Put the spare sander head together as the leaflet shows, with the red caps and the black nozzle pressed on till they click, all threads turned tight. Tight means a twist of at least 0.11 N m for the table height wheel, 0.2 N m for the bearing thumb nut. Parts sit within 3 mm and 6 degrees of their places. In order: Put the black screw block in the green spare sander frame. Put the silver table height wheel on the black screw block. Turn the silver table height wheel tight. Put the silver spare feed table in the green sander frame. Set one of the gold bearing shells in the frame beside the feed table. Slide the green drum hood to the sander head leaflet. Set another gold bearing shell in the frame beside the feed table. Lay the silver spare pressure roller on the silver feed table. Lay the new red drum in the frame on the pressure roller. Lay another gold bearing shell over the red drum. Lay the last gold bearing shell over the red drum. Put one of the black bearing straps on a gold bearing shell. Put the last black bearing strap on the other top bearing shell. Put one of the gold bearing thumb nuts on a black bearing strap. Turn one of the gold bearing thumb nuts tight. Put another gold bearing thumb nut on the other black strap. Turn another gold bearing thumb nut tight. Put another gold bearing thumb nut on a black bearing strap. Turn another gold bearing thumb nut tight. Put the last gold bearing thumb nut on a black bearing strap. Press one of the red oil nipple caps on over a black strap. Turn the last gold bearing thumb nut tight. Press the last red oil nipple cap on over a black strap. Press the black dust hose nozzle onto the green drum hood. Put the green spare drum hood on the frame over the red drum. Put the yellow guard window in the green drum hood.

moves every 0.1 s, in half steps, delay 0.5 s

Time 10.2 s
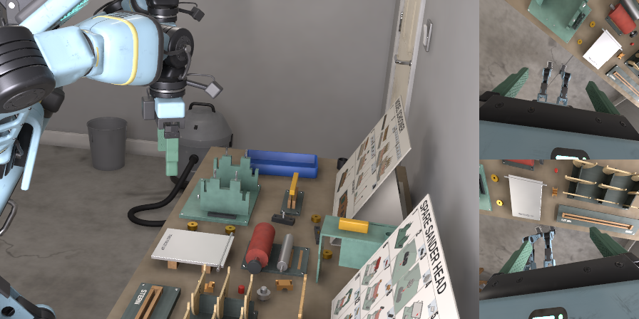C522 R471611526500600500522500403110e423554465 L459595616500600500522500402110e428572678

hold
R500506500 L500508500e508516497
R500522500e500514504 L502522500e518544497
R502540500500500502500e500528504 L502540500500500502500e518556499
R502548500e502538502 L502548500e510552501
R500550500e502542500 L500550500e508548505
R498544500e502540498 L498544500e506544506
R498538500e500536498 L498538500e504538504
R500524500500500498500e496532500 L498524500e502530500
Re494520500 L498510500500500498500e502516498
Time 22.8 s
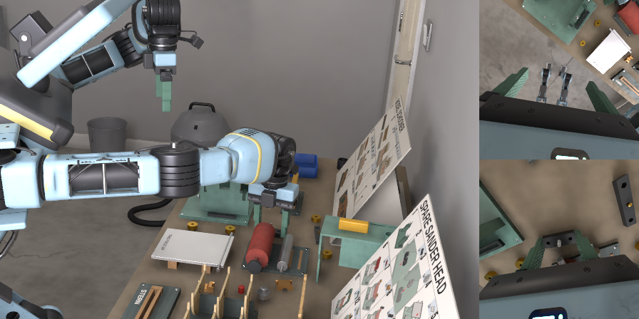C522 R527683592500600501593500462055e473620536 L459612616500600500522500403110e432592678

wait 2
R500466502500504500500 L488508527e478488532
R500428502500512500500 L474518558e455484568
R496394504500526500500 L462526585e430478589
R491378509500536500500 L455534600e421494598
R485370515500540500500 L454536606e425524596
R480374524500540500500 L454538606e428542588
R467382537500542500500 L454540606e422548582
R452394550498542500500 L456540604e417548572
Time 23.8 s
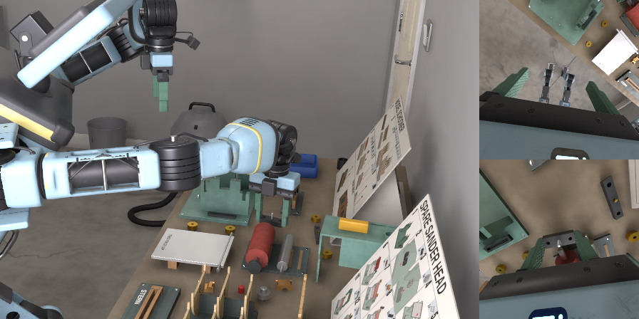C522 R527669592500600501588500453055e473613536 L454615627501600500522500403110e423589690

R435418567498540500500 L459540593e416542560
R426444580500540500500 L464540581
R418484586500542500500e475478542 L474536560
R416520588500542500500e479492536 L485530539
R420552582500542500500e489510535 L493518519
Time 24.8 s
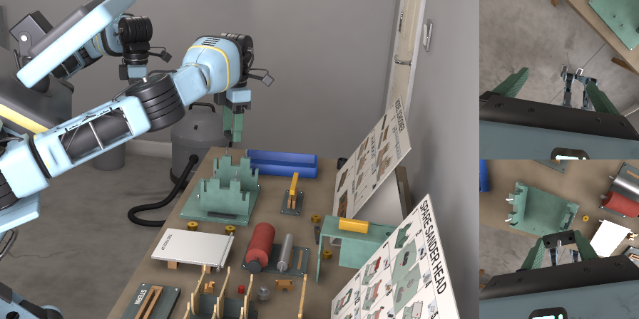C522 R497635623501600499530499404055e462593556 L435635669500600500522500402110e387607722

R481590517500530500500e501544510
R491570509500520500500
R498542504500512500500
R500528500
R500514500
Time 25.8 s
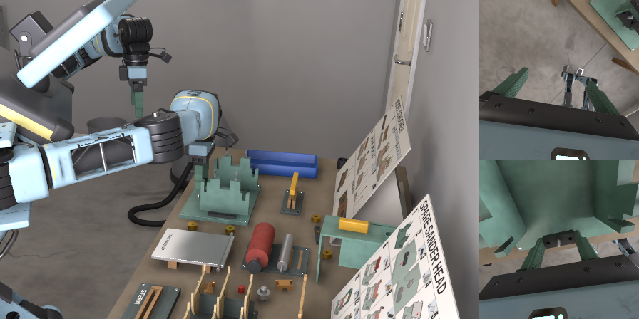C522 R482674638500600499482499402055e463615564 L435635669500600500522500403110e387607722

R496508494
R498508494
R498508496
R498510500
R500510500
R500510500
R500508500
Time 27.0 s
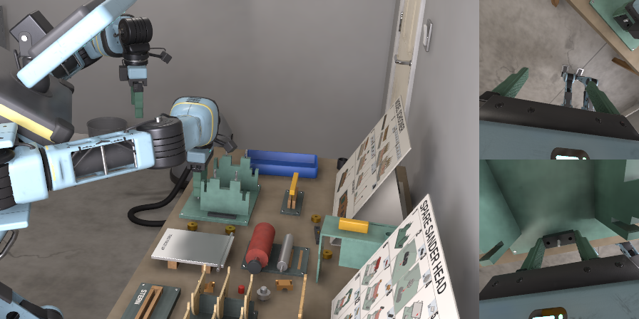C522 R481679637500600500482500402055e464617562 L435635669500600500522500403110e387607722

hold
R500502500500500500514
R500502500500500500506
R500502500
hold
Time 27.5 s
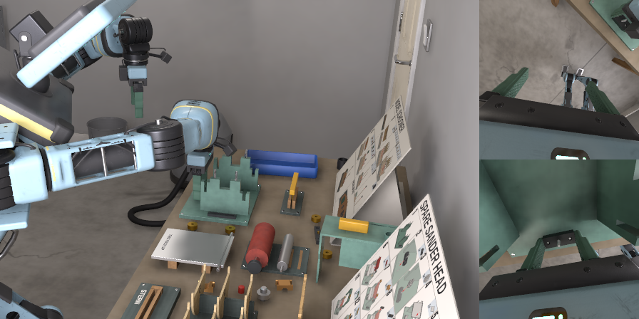C522 R481680637500600500482500402055e464618562 L435635669500600500522500403110e387607722

hold
hold
R500470500
R500438498
R503408492500496500500e499446490
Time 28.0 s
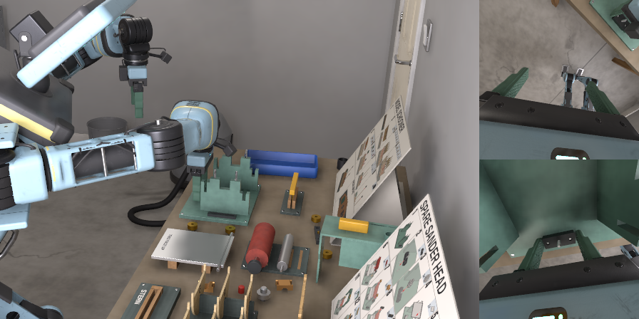C522 R481681637500600500482500402061e464618562 L435635669500600500522500403110e387607722

R507390481500490500500e501436482 Le500500500
R515388457500486500500e509438459
R523402432500484500500e517448435
R531424407500484500500e524458416
R536448391500484500482e525470398
R537470383500484502500
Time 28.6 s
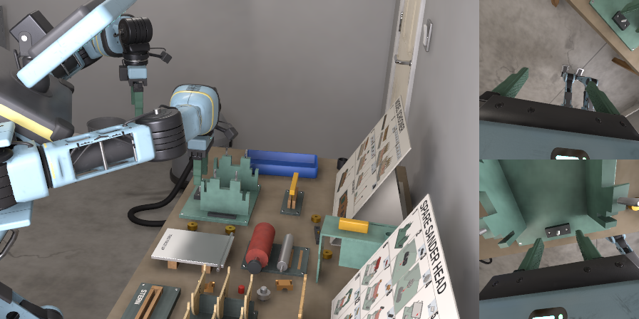C522 R482662635500600500486500401061e464607560 L435635669500600500522500403110e387606722

R539486379498484502500
R541500379498484500500
R541510379498486500500e504512391
R539520379498486502500e496514394
R539526379498484500500e490518398
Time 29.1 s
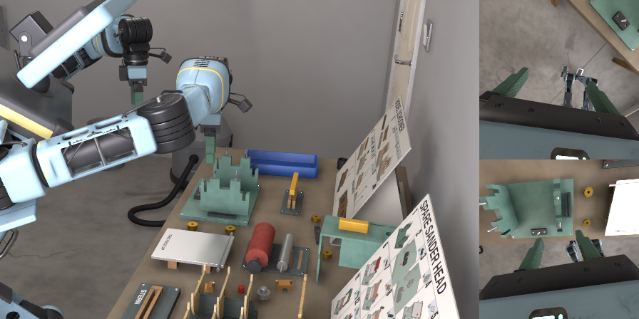C522 R490644610500600501501501400046e470598535 L435635669500600500522500402110e387607722

R537532379498484500500e487528403
R537534383500484500500e483530411
R538540385500484500500e478530415
R538546385498484502500e474524426
R538550387498484500500
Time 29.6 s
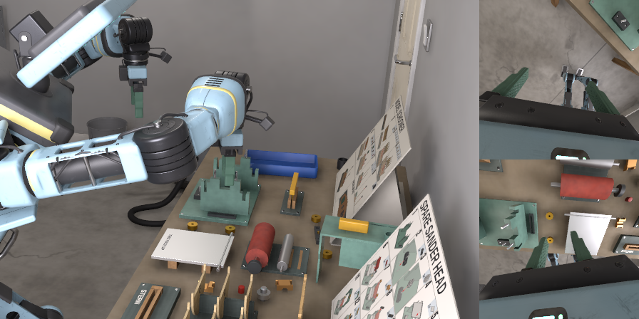C522 R502647577500600500515500401043e471601506 L435635669500600500522500402110e387607722

R536552391500486500500
R531554399500486500500
R528556414500488500500
R520550440498490500500
R511540463498492500500
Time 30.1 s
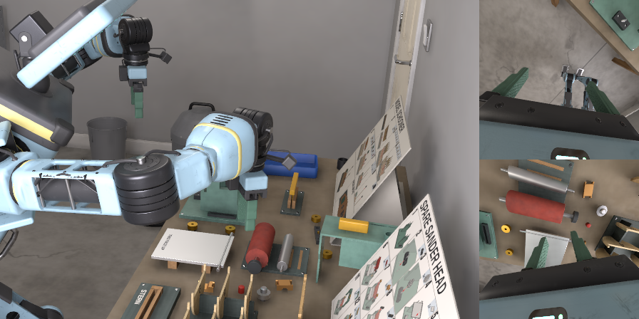C522 R512658545500600500530500405043e465609484 L435635669500600500522500402110e387607722

R507524483
hold
R500500500
hold
R500502500e496494496
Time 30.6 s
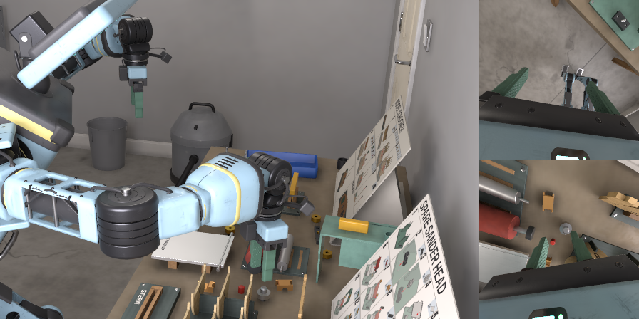C522 R518672525500600500541500409043e460617475 L435635669500600500522500403110e387607722

R502516496e498498498
R505532492502500498500
R504540494
R502536498500500500500
R500520500
hold
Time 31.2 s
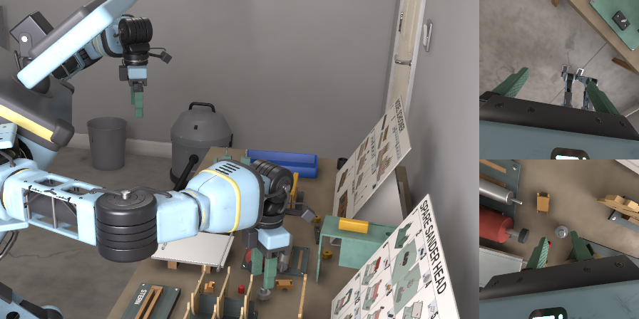C522 R519674524500600500541500409043e460617474 L435635669500600500522500403110e387607722

hold
hold
R500500500500500500492
hold
hold
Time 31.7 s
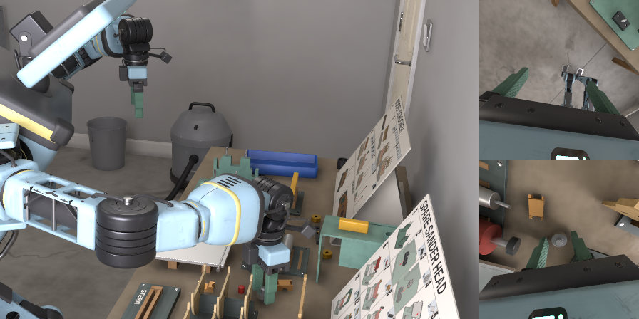C522 R520682523500600501541500409043e460620474 L435635669500600500522500403110e387607722

hold
hold
hold
R500498500500500500492
hold
R500500500500500500492
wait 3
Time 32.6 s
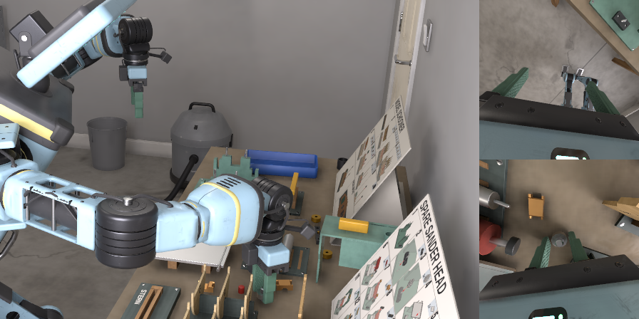C522 R519681523500600501541500409028e460620474 L435635669500600500522500403110e387607722

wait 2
R500468504500490500500
R499434510500476500500
R492414525500454500500
R487412539500436500500e509460515
R482418555498428500500
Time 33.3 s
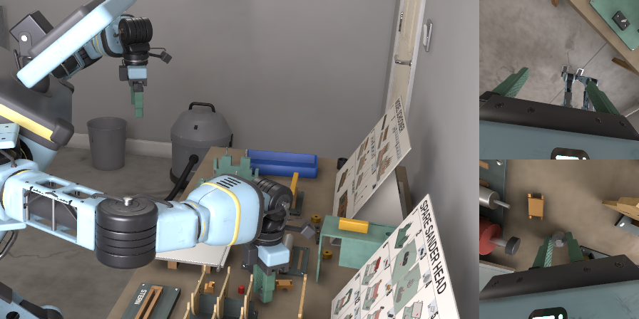C522 R519681523500600501541500409027e460620474 L435635669500600500522500403110e387607722

R477430570498426500500
R476440580500426500500
R474448586500428502500
R471456590500428502500e522474555
R471464592500426500500e520476557
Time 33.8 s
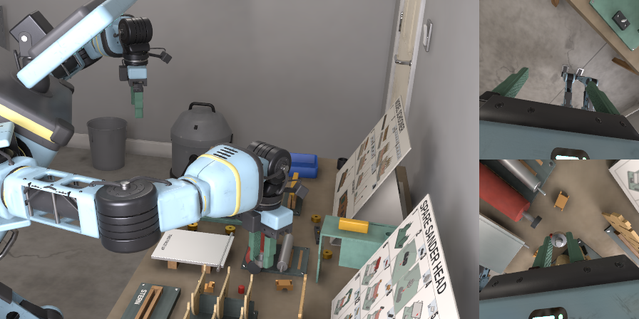C522 R517661531501600501577500437027e461612477 L435635669500600500522500403110e387607722

R469470595500426500500e521482563
R469476597500428500500e521488569
R469480599500428500500e517488571
R469484599500426500500e516490577
R467490599500426500500e512494577
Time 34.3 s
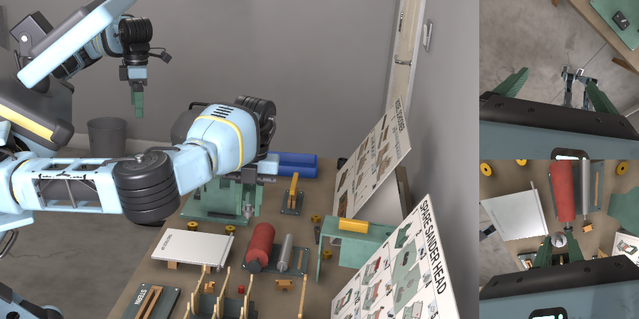C522 R509647555500600501600500502027e467605491 L435635669500600500522500403110e387607722

R467494599500426500500e508496580
R469498599500428500500e504498584
R469502599500428500500e500502586
R467508601502426500500e497506588
R467514599502426500500e493510589
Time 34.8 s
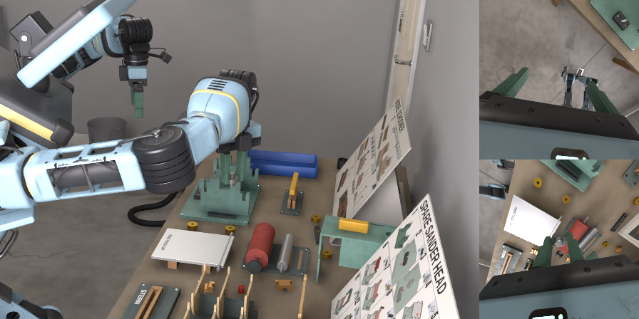C522 R499642584499600500571501571027e472602512 L435635669500600500522500403110e387607722

R469522597500426500500e487514591
R471528594500426498500e480512586
R471540590502426498500e480522582
R472550584502426500500e476528576
R477562570500430500500e477532564
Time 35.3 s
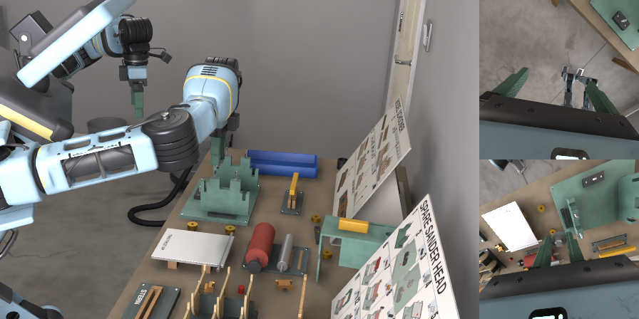C522 R490644611499600500508500600027e471603536 L435635669500600500522500403110e387606722

R484572553500434500500
R490564533502446500500
R495554516502460500500
R498538506500478500500
R498526504500492500500
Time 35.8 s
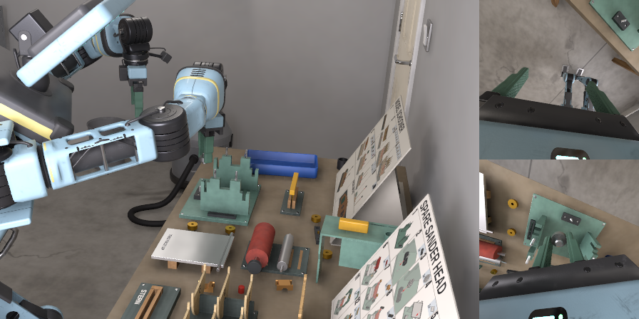C522 R483656632499600499449500586027e465610558 L435635669500600500522500403110e387606722

R498514502
hold
R502500498
hold
R500500500
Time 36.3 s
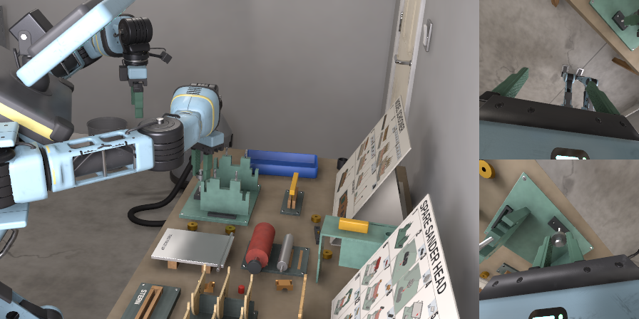C522 R482669637499600499424500566027e464617563 L435635669500600500522500402110e387606722

R498504500
R498508500
R500512498
R500512498
R500510500
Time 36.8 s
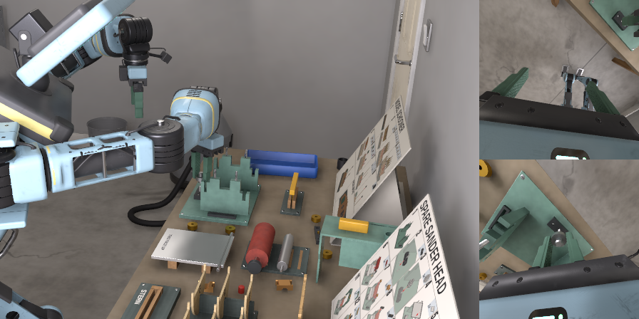C522 R482669637499600500425500566027e464618562 L435635669500600500522500403110e387606722

R500508500
R500508500
R500508500
R500508500
R500510500
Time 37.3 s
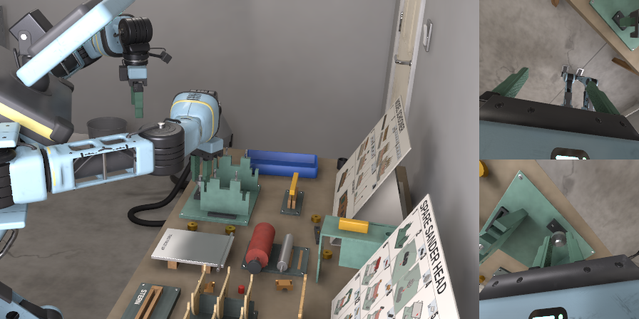C522 R482672637499600500425500566027e464619562 L435635669500600500522500403110e387606722

R500510500
R500506500
hold
hold
R500504498500546498500e502494502 L500500500
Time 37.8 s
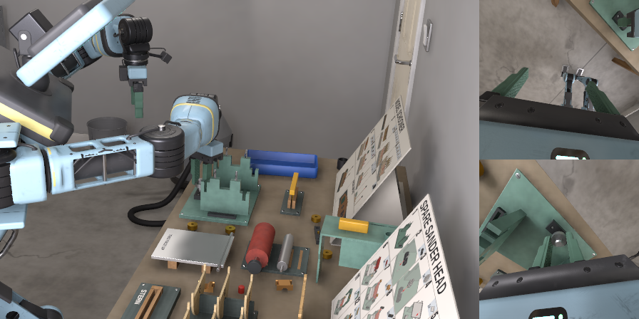C522 R482675637499600500425500566027e464621562 L435635669500600500522500403110e387606722

R500504498500594498500
R500504498500612500500
R500504498500612500500e500500502
R500504498500614500500
R500504498498614500500e498498502
R500504498498614500500
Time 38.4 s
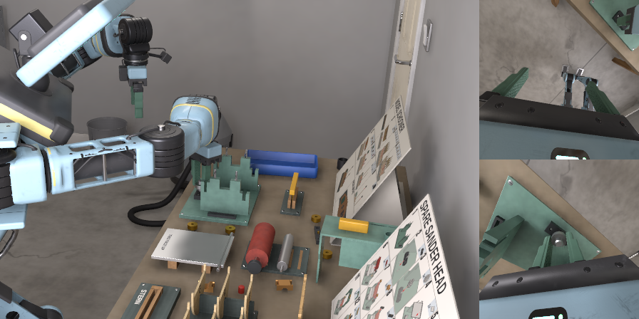C522 R482675637500600500460500592027e464620562 L435635669500600500522500403110e387606722

R500504498498612500500
R500504498500612500500e502498500
R498504498500614500500 L500500500
R498504498498614500500
R498504498498614500500e500500498
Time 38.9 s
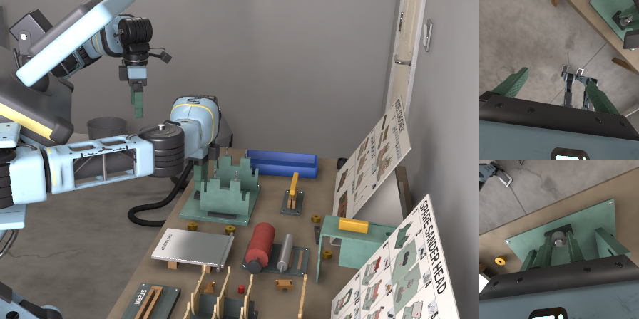C522 R482675637500600499551501586027e464620562 L435635669500600500522500402110e387606722

R498504500500614500500
R498504500500612500500e500498500
R500504500500612500500
R500504500500614500500
R500504500500614500500e500496502
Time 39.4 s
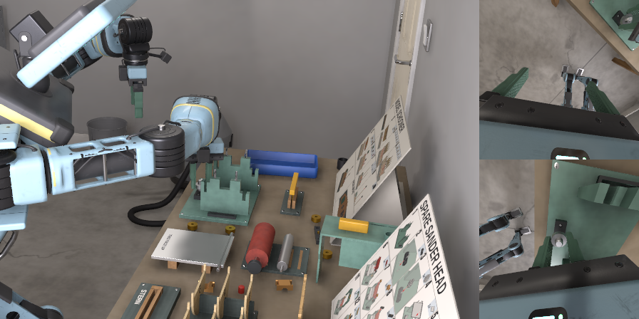C522 R482675637499600499600501498027e464620562 L435635669500600500522500403110e387607722

R500504500500612500500
R500504500498612498500
R500504500498612500500e498496502
R500504500500612500500
R500504500500612500500
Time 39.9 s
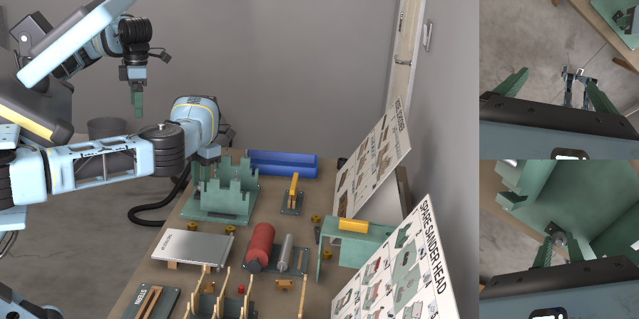C522 R481675637499600500547500412027e464619562 L434635669500600500522500403110e387607722

R500504500498612498500
R500504500498612498500e498498502
R500504498500612500500
R500504498500604500500e500494500
R500504498500566500500
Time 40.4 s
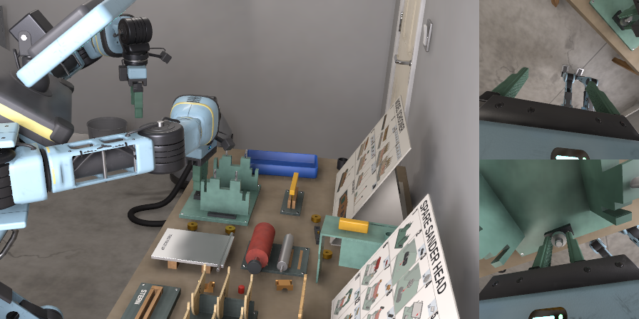C522 R481675637499600500447500415027e464619562 L434635669500600500522500403110e387606722

hold
hold
R500504498
R500500500500500500500
hold
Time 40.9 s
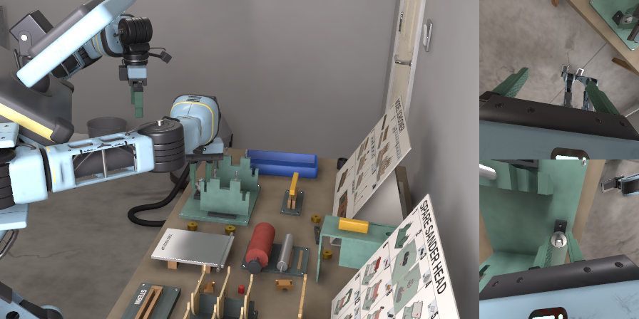C522 R482675637500600500400500490027e464617562 L435635669500600500522500403110e387606722

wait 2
R500500500500500500515
R500500500500500500508
R500500500500496500500
R500502500500462500500
R500504498500420500500
R500504498500398500500
R500502498500390500500e502502502
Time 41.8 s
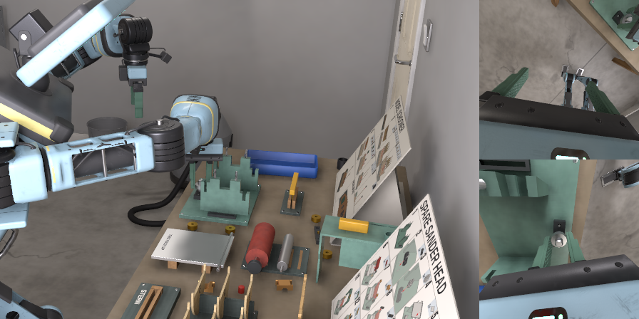C522 R482675637500600500400500492042e464618562 L435635669500600500522500403110e387606722

R500500500500386500500
R500498500500386500500e500500502
R500498500500388500500
R500500500500388500500e498498504
R500502500498388502500
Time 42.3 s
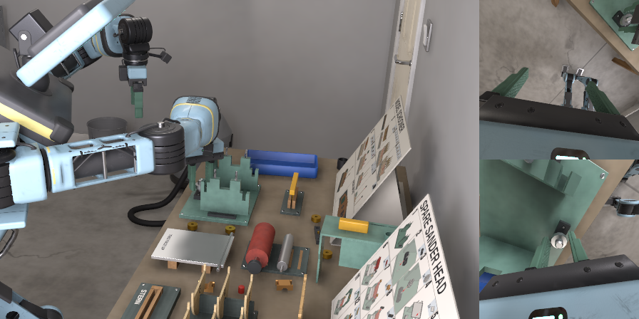C522 R481676637499600500422500437035e464619562 L435635669500600500522500403110e387607722

R500502500498388500500
R500502500500386500500
R500498500500386502500e500498498
R500500498500388502500
R500500500500388500500
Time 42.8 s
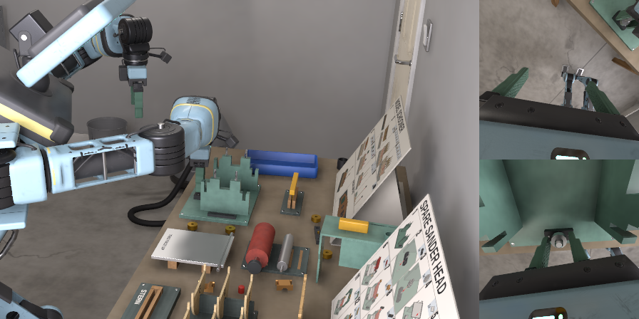C522 R482676637499600500517500402035e464619562 L435635669500600500522500403110e386606722

R500500500500388500500e500500498
R500500500500388500500
R500498500500386500500
R500500500500384500500e500498500
R500500500500382500500
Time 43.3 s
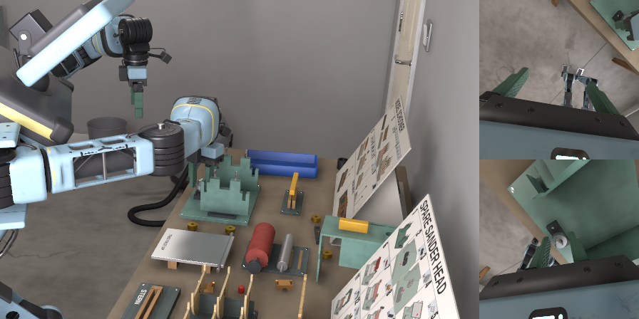C522 R482676637499600499595501468035e464620562 L435635669500600500522500403110e387606722

R502500500500384500500
R500500500500382502500e500500500
R500500500500382502500
R500500500500382500500
R500500500500384500500e500498498
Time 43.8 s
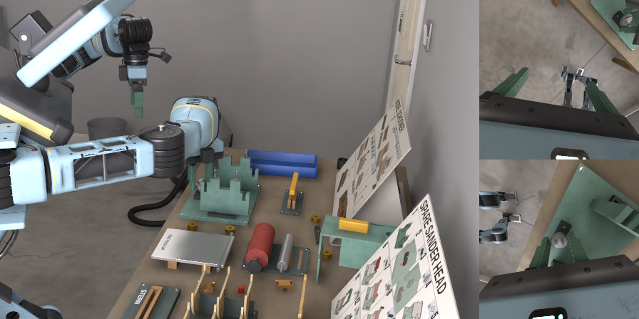C522 R482676637500600499573501568035e464620562 L435635669500600500522500403110e387606722

R500500500500386500500
R500500500500386500500
R500502500500388500484e502500496
R500500500500422502500
R500498500500466500500
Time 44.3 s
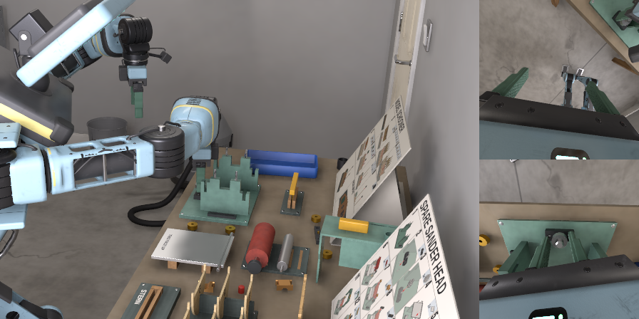C522 R482676637500600499462501592035e464621562 L435635669500600500522500403110e387606722

R500498500
R502500500500502500500
R502500500500534500500
R500498500500580500490
R500498500500606500500e498496500
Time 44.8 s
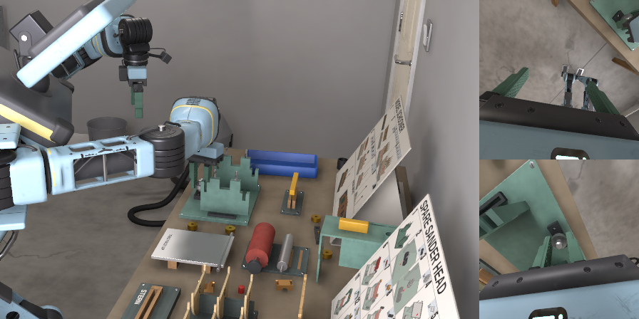C522 R481676637500600499407500538027e464621562 L435635669500600500522500403110e387607722

R502500500500612498500
R502500498500614498500
R500502498500618500500e502498500
R500500498500618500500
R500498498498618498500
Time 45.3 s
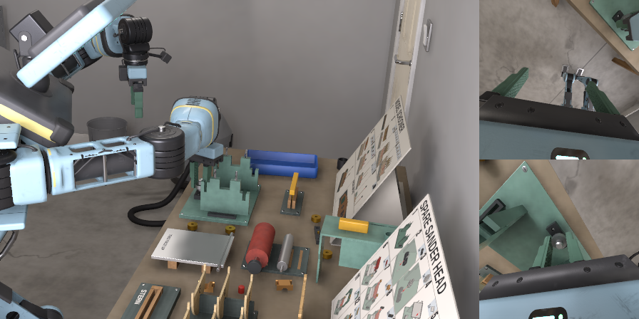C522 R481676637499600499429500570026e464621562 L435635669500600500522500403110e387606722

R502498498498620500500e498496502
R502500498500620500500
R500500498500618498500
R500500498498614500500e498496500
R500500498498614500500
